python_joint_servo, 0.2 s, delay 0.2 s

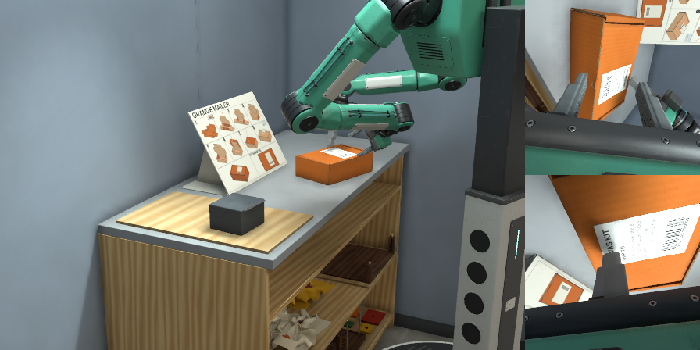R joints 42 19 -63 74 63 -70 -52, 594 -27 103, -4 38 -93, -100 -7 1, 0. L joints 37 22 -104 113 -22 -99 13, 407 33 145, 82 6 -57, 57 3 82, 60. Torso joints 928. Base. Camera -1119 1671 730, 74 -60 -30, -63 -78 0
right.servo_j([0.735, 0.328, -1.096, 1.293, 1.096, -1.220, -0.902])
right.gripper.move(0.000)
left.servo_j([0.642, 0.385, -1.807, 1.974, -0.390, -1.721, 0.227])
left.gripper.move(0.060)
torso.move(0.928)
base.move(0.000, 0.000, 0.000)

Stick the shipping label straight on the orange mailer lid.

right.servo_j([0.730, 0.291, -1.102, 1.219, 1.085, -1.179, -0.940])
left.servo_j([0.643, 0.385, -1.805, 1.972, -0.387, -1.717, 0.227])
